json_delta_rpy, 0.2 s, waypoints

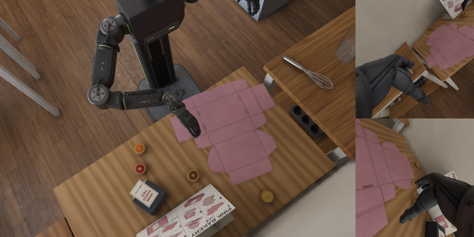R 571 -117 946, 14 -14 -98, 92 39 8, 81, tips 13 -10 103, 18 89 104, 3 90 105, -11 90 102, -24 88 86. L 278 364 1149, 0 0 -100, -100 0 0, 81, tips 13 10 103, 18 -89 104, 3 -89 105, -11 -90 102, -24 -88 86. Base. Camera 958 -293 2122, -36 12 -93, 51 86 -9

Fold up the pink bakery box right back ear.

{"right": {"position": {"x": -29.6, "y": -20.8, "z": -24.6}, "rotation": {"roll": 0.1, "pitch": 12.7, "yaw": -15.9}, "thumb": {"thumb_x": -0.1, "thumb_y": 0.1, "thumb_z": 0.0}, "index": {"index_x": 0.0, "index_y": -0.2, "index_z": 0.1}, "middle": {"middle_x": 0.0, "middle_y": -0.1, "middle_z": 0.1}, "ring": {"ring_x": 0.0, "ring_y": -0.2, "ring_z": 0.1}, "little": {"little_x": 0.0, "little_y": -0.1, "little_z": 0.1}}, "left": {"position": {"x": 0.0, "y": 0.1, "z": 0.0}, "rotation": {"roll": 0.0, "pitch": -0.1, "yaw": 0.0}}, "base": {"forward": 0.1, "left": 0.1, "turn_left": 0.0}}
